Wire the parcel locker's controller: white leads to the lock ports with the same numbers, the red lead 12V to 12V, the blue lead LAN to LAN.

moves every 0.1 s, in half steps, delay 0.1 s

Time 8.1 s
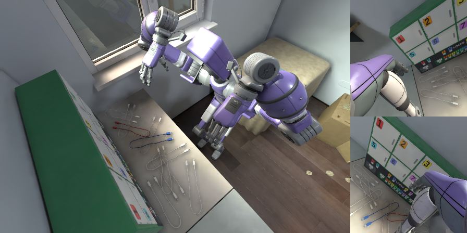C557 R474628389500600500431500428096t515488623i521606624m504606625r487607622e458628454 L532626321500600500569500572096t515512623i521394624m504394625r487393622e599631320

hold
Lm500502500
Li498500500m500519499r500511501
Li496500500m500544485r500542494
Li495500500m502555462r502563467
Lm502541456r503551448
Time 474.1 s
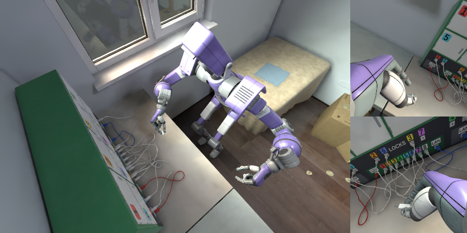C557 R465722369534561428406530482002t516534624i516557626m507544565r490542558e465728471 L564710302421554528533500594012t515473624i515434626m507457574r490460566e641723369

R454488510501536493500e492494484
R441486512502534495500
R425486516501536497500
R416484516500538500500
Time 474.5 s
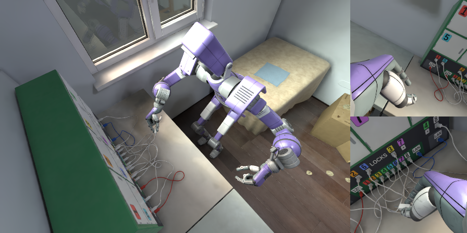C557 R454719371519560423406534503002t516534624i516557626m507544565r490542558e463727469 L564710302421554528533500594012t515473624i515434626m507457574r490460566e641723369

R418486515501538502500
R428486512501538502500t502508498i501493497
R435488508501538502500t502507498
R437490505501538502500
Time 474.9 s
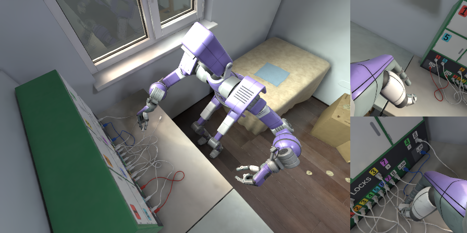C557 R437716374497560420410533529002t516534624i516557626m507544565r490542558e461725465 L564710302421554528533500594012t515473624i515434626m507457574r490460566e641723369

R439494500504538503500e488486463
R439496495504540503500e488484459
R438498489501540502500
R440504479501538502500t500507498
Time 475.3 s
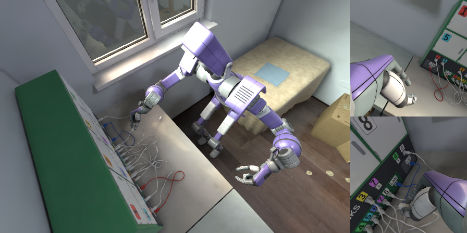C557 R421715373472561426424532556002t517534624i516557625m507544565r490542558e459722455 L564710302421554528533500594012t515473624i515434626m507457574r490460566e641723369

R441510467503536501500t500509497i501491497m500500499
R438514457503536501500t500510497i501490497m500501498r500501499
R442516456501532502500t501512496i502488496e500476430
R445518458501526502500t501513496i502487495e500474439
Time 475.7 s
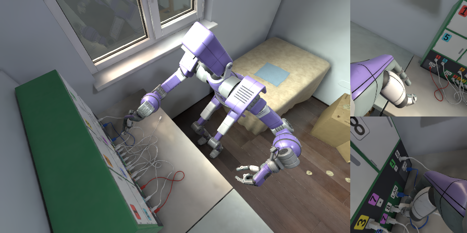C557 R407718366454562437440530574002t517534624i516557626m507545564r490543557e459718440 L564710302421554528533500594012t515473624i515434626m507457574r490460566e641723369

R456516466501516502500t501514496i503486495m500500499r500500499e501480454
R469512475e502486472
R485506488498502501500i502486495
Rt500511496i501487495
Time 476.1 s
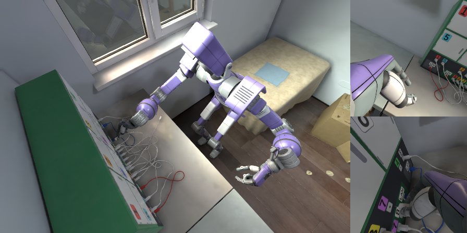C557 R400720361449562441446530579001t517535624i517557626m507545563r490543556e459715433 L564710302421554528533500594012t515473624i515434626m507457574r490460566e641723369

Rt500507498i500491497
Rt500505498i501493498
Rt500506498m500500501r500500501
R499498498506496504500
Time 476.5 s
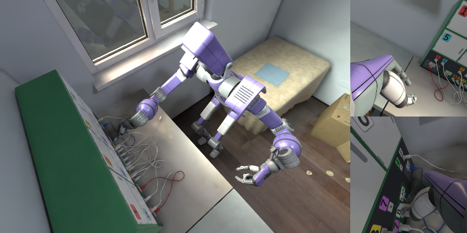C557 R400720361448562441446530578002t517534624i516557626m507545563r490543556e459715433 L564710302421554528533500594012t515473624i515434626m507457574r490460566e641723369

R497498495512492510500m500499502r500499502
R495496494515490512500
R495496494514492511500
R495498496
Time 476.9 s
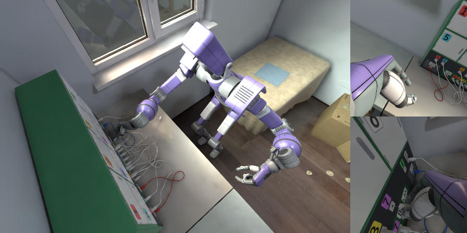C557 R400720360448563443440520578002t517534624i516557626m507544565r490542558e459714433 L564710302421554528533500594012t515473624i515434626m507457574r490460566e641723369

R495500496503498501500
R496502497
R496504497
R496504497
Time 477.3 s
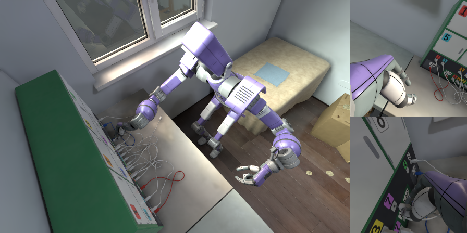C557 R399720359448564444439517577002t517534624i516557626m507544565r490542558e459713433 L564710302421554528533500594012t515473624i515434626m507457574r490460566e641723369

R494502496
R494500496
R496500497
hold
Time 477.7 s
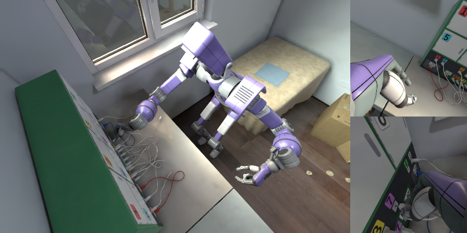C557 R398721358448564444439517577002t517534624i516557626m507544565r490542558e459713432 L564710302421554528533500594012t515473624i515434626m507457574r490460566e641723369

hold
R495498496t500510497i502489496
R495498494t501515495i503484494r500500499
R496498493m500501499r500501499
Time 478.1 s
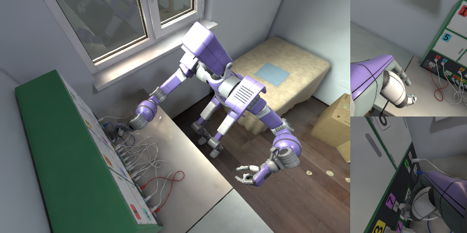C557 R397720358448564444439517577001t516534624i516557626m507544565r490542558e459713431 L564710302421554528533500594012t515473624i515434626m507457574r490460566e641723369

R495500491t501518493i503481492m500501498r500501498
R493500490t502521492i504478490
R493500490t502524490i505475488
R495502489t503527489i506472486
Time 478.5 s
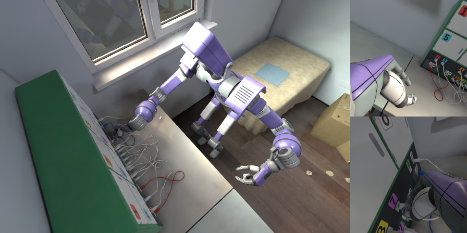C557 R396720357447564444439517577001t516535624i516556626m507545563r490543556e459712430 L564710302421554528533500594012t515473624i515434626m507457574r490460566e641723369

R494502488t503530487i506469484
R494502488t504531485i507468482
R493500486t504530486
hold
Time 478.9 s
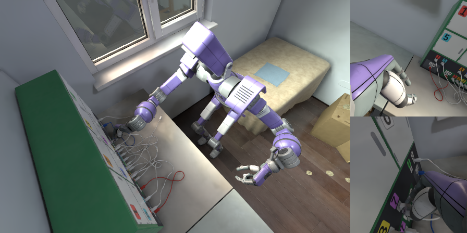C557 R395720356447565445439517578000t516536624i516557626m507545563r490543556e459711429 L564710302421554528533500594012t515473624i515434626m507457574r490460566e641723369

hold
hold
R498500496t502515494i503482493
R498500501t501500500i500499500
Rt500499500i500501500
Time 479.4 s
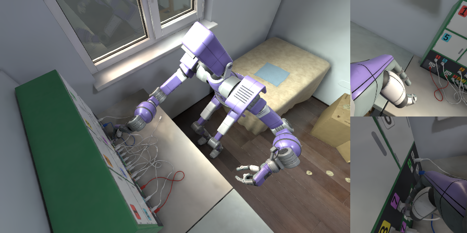C557 R395720356447564444439517577001t516535624i516558626m507545563r490543556e459711429 L564710302421554528533500594012t515473624i515434626m507457574r490460566e641723369

Rt500499500i500502500
Rt500499500i500502500
R500502500t500498500i500502500
Rt500493500i499507499m500498503r500499504
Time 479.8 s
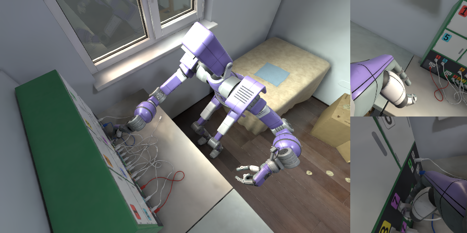C557 R395720356448564444439517577004t515534624i516560626m507545563r490543556e459711429 L564710302421554528533500594012t515473624i515434626m507457574r490460566e641723369

Ri499506499m500498505r500499505
Rt500496500m499499507r500499505
Ri500501500r500499505
R501498502r500499505
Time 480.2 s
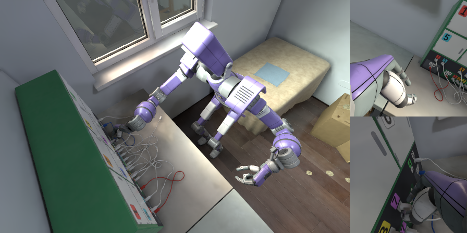C557 R395720356448564444439517577012t515528624i515567625m506543570r490542562e459712430 L564710302421554528533500594012t515473624i515434626m507457574r490460566e641723369

R506492508m500500502r500499504
R514484515m500500502
R529474526501496502500m500500502e489506532
R545468535501490502500m500500502e488510547
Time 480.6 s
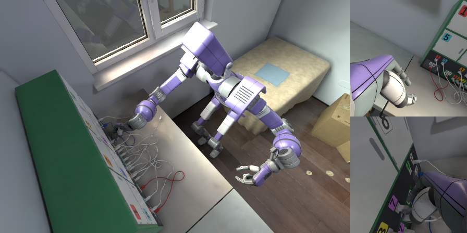C557 R398717359448564443438517577012t515528624i515567625m506543572r490541566e458712433 L564710302421554528533500594012t515473624i515434626m507457574r490460566e641723369

R561468545501482502500m500500502e490518559
R576468549499476503500e493524566
R586476546500472504500m500501501e498524566
R591480539502468504500m500501501e500520563
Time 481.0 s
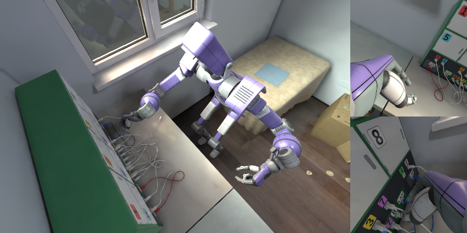C557 R414711368456562436426515566012t515528624i515566625m506543573r490541566e456717446 L564710302421554528533500594012t515473624i515434626m507457574r490460566e641723369

R594484526502464504500e503518550 L506502499
R596488512500464504500e506516538 L515502499500502500500
R594494495500464504500e507514523 L521502498499502498500
R590496483499462503500e508512512 L525502496499502498500
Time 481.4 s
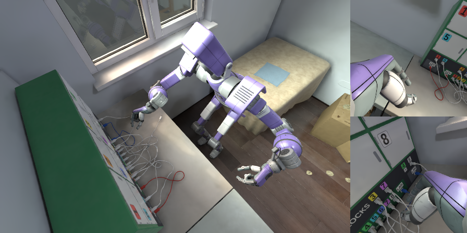C557 R432708372469561428413513548012t515528624i515566625m506544574r490541566e457719453 L566710302421554528534500594012t515473624i515434626m507457574r490460566e641723369

R583498474499462503500e508512503 L531506495499504498500
R581500470497462504500e508510498 L538506494499506498500
R578500467498462505500e507508496 L544506493498506496500
R577500466498462505500e506508495 L548506493498506496500
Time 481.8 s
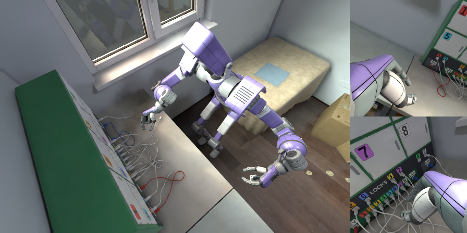C557 R450708366488560421403510523012t515528624i515566625m506544574r490541566e459722454 L573711301423556530536500593012t515473624i515434626m507457574r490460566e642723370

R573500467497464504500e507508492 L551508494498506496500
R575500466496464502500e506508490 L555508492500508496500
R577500466496462502500 L558508491500508496500
R576500464497462504500 L558508491498508496500
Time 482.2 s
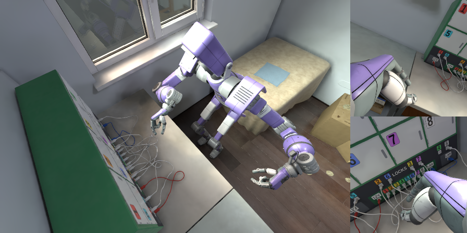C557 R469708358510558419401507493012t515528624i515566625m506544574r490541566e460724451 L586713300426558534542500591012t515473624i515434626m507457574r490460566e644721370

R578500465497462504500 L559510492498508496500
R578500465495464503500e507504478 L557508493498508496500
R581500461495464503500e507502474 L557508493498508496500
R585500459496464502500e511504468 L556508492497508495500
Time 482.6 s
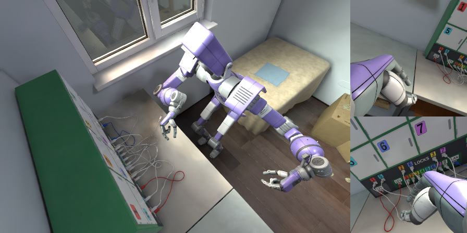C557 R484708351527557422405504470012t515528624i515566625m506544574r490541566e462725448 L597715298429560537546500589012t515473624i515434626m507457574r490460566e645719369

R591498458496464502500e517504458 L555508492497506495500
R593500457496466500500e520506456 L550508493498506496500
R593500457496468500500e523506452 L546508494498506496500
R589500459496472500500e526504449 L540506495498506496500
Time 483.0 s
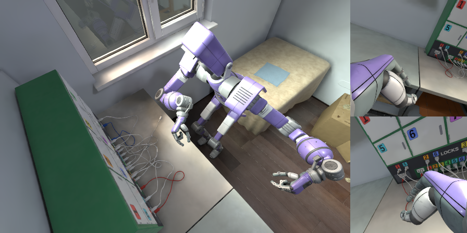C557 R504708343545555430415502447012t515528624i515566625m506544574r490541566e465726439 L608717297432563539550501586012t515473624i515434626m507457574r490460566e646716367

R582500463496478502500e527502451 L534506496
R568500470496484502500e525500456 L527504495499504498500
R547500478e521502467 L521502496
R533500485e520502474 L517502498
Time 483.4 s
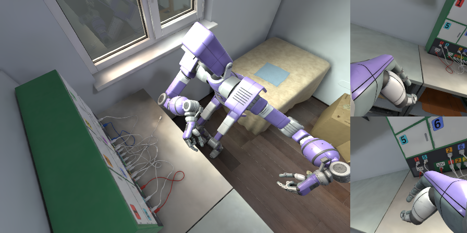C557 R521708336555554436424500435012t515528624i515566625m506544574r490541566e472726428 L616718296435564541553501585012t515473624i515434626m507457574r490460566e647713364

R518498491
hold
L500500500
hold
hold
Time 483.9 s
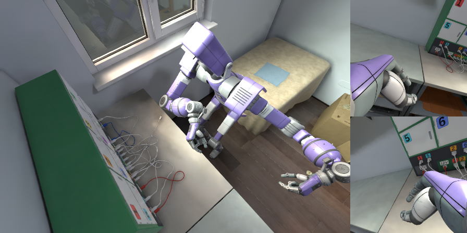C557 R523707334555554436424500435012t515528624i515566625m506544574r490541566e474726425 L617718296435564541553500585012t515473624i515434626m507457574r490460566e647712364

B500500496
B499499490
B498497482
B497495474
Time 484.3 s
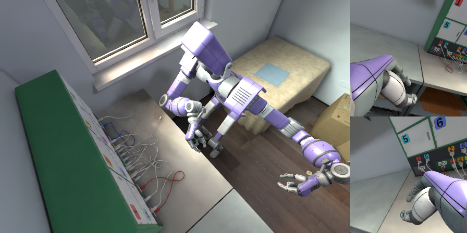C557 R521707336553554435422500437012t515528624i515566625m506544574r490541566e473726429 L613718295436564542555500583012t515473624i515434626m507457574r490460566e645712362

B497495467
B496494459
B495493453
B495492446
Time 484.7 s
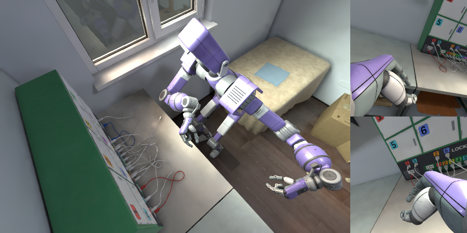C557 R511708344546554430417500445012t515528624i515566625m506544574r490541566e473726438 L599718294440564548563500578012t515473624i515434626m507457574r490460566e639712358

R501500502 B494491442
B494490436
B493489432
B492489427
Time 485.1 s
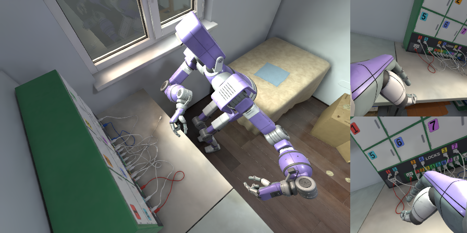C557 R493708362531554422407500463012t515528624i515566625m506544574r490541566e475726465 L569718296451564559578500563012t515473624i515434626m507457574r490460566e619712350

B492488423
B492488420
B491488416
B491488414
